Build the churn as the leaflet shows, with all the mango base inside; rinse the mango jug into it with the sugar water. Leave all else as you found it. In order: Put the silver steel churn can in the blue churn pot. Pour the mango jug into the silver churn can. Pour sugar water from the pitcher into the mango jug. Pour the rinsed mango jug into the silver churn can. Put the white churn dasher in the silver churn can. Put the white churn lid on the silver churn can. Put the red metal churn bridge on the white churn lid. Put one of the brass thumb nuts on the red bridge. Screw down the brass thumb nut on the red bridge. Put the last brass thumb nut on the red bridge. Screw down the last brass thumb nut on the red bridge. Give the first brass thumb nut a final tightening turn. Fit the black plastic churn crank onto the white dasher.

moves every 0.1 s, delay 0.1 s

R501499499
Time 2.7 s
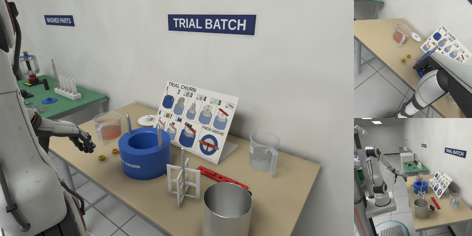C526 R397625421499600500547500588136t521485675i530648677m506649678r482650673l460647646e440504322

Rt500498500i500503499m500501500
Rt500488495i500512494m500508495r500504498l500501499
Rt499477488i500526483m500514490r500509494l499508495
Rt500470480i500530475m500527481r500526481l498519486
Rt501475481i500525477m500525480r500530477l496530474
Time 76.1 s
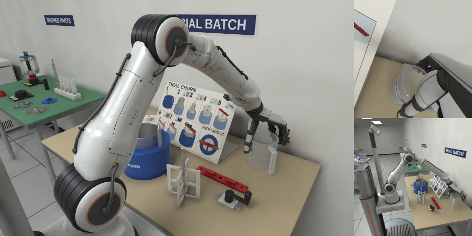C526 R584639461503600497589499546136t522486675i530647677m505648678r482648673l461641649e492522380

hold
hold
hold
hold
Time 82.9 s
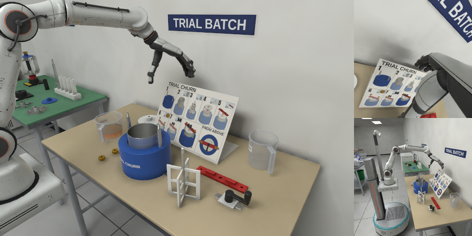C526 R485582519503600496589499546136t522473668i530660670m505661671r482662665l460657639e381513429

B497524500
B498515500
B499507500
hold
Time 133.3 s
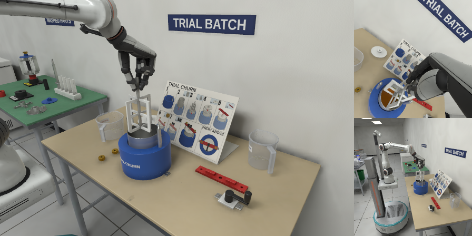C526 R461572462500600501561500579000t522553677i534576678m509574678r486560582l469559575e345504406

hold
hold
hold
R502501501500499500500
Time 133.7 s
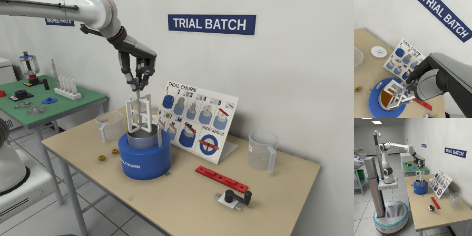C526 R461572462500600501561500579000t522553677i534576678m509574678r486560582l469559575e346504406

R505505503500497500500
R504510503
R501512502500499500500
R500513500
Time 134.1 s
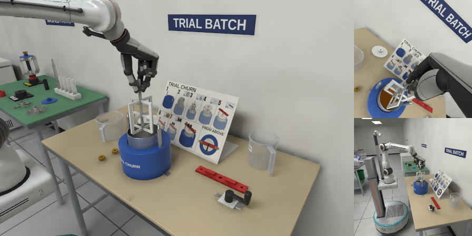C526 R463575463499600500559500581000t522553677i534576678m509574678r486560582l469559575e348504406

R500515499
R499521499
R499526499
R499530499
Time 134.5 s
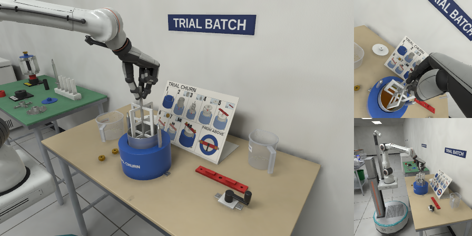C526 R463584463499600500558500581000t522553677i534576678m509574678r486560582l469559575e350504407

R499530499
R499528499
R499528499
R499527499
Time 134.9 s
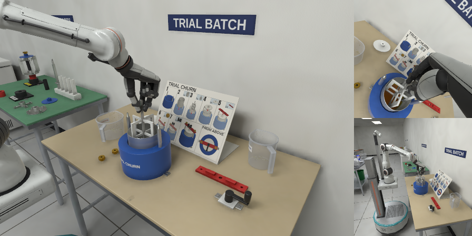C526 R463597462499600500558500581000t522553677i534576678m509574678r486560582l469559575e353504407

R499523499
R498518498
R498516498
R499513499
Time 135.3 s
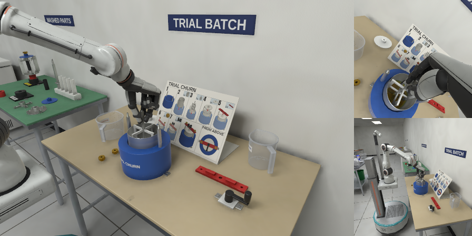C526 R462608462499600500559500581000t522553677i534576678m509574678r486560582l469559575e356504408

R499510499
hold
R499500499
hold
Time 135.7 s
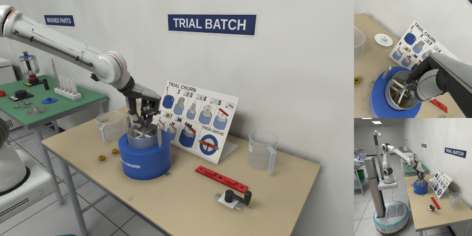C526 R462611462500600500559500581000t522553677i534576678m509574678r486560582l469559575e357504408

hold
R499500500t500505498i499499499m500499499
Rt500497499i500506500m500508500r500498504l501499502
Rt500489500i500515500m500516500r500498505l501497505
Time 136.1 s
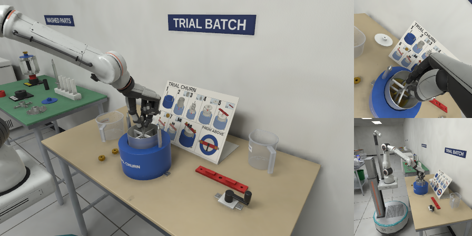C526 R462612461500600500559500581001t522553676i534576678m509574678r486560582l469559575e356504408

Rt500486501i500513501m500514500r500498511l501497509
Rt500488501i500513500m500514501r500499508
Rr500499506l500500505
Rm500505500r500500502
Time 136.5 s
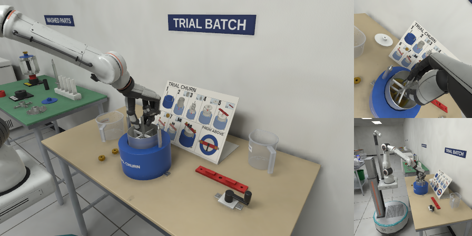C526 R462612462500600500559500581031t522540677i534592678m509592678r486557593l470555583e356504408

hold
hold
Rl501500500
hold
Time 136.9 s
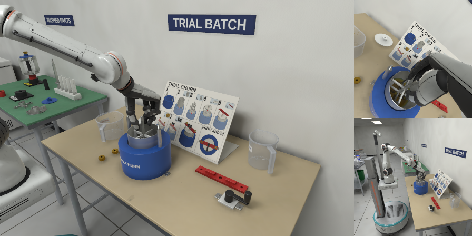C526 R462612462500600500559500581035t522538677i534594678m509594678r486557594l469556585e356504408

hold
R500481500t500496500i500505500m500505500
R500462500t500492500i500509500m500509500
R500451500
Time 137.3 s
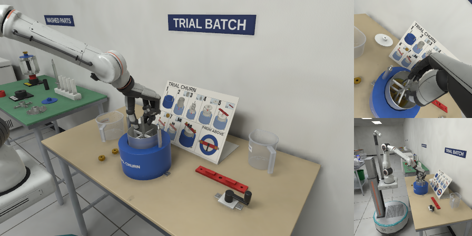C526 R462606462500600501559500581039t521536677i534597678m509597678r486557594l470556585e353504407

R499452504500501500500
R498463520499503500500
R496477538499503500500
R495490548500503500500
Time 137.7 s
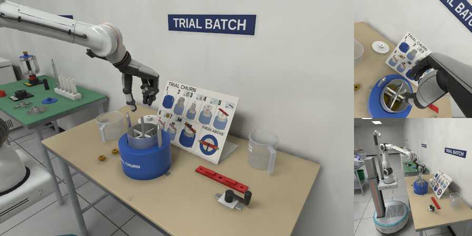C526 R462588468500600500561500579051t521530677i534603678m509603678r486557594l470556584e350504407

R495497551500503500500
R494500551500503500500
R494500552501503500500
R494500551501503499500
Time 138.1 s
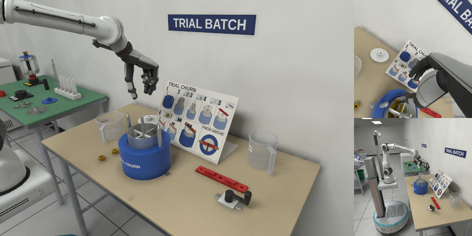C526 R459587490499600499564501576052t521530677i534603678m509603678r486557594l470556584e356504411

R494500550501503499500
R494500550501503499500
R495499551502503499500
R495499551502503499500
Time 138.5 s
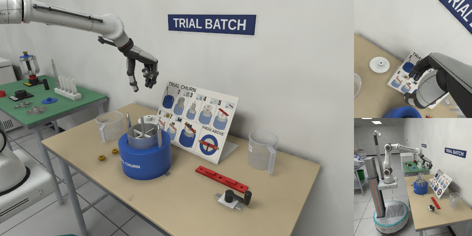C526 R457587513500600499568501573052t521530677i534603678m509603678r486557594l470556584e362506420

R494500550501503499500
R494501550501503500500
R494501549501502500500
R495505549501503499500
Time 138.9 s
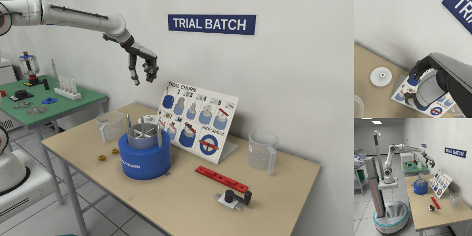C526 R455588536499600499572501570052t521530677i534603678m509603678r486557594l470556584e369511433

R495510547501503499500
R495520544501503499500
R496529538502503499500
R497536528502503499500
